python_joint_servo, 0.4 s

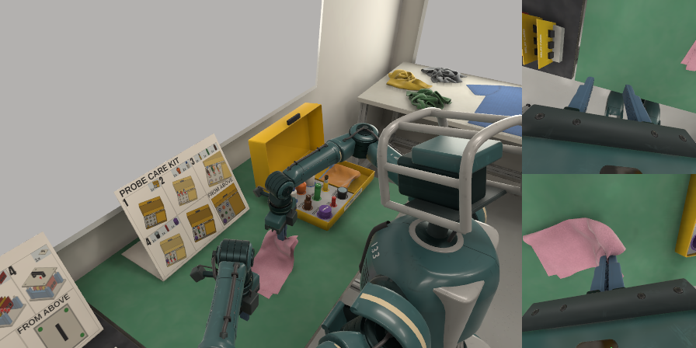R joints 101 24 -102 99 95 -89 67, 447 -93 900, 3 -16 -99, 11 -98 16, 3. L joints 119 72 -103 132 106 -95 64, 323 271 972, 1 0 -100, 9 -100 0, 49. Torso joints 322. Base. Camera -57 705 1753, 49 -67 -56, -81 -59 0
right.servo_j([1.767, 0.423, -1.786, 1.733, 1.653, -1.556, 1.170])
right.gripper.move(0.003)
left.servo_j([2.081, 1.259, -1.803, 2.300, 1.844, -1.653, 1.122])
left.gripper.move(0.049)
torso.move(0.322)
base.move(0.000, 0.000, 0.000)

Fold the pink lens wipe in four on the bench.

right.servo_j([1.771, 0.238, -1.812, 1.630, 1.651, -1.645, 1.243])
right.gripper.move(0.000)
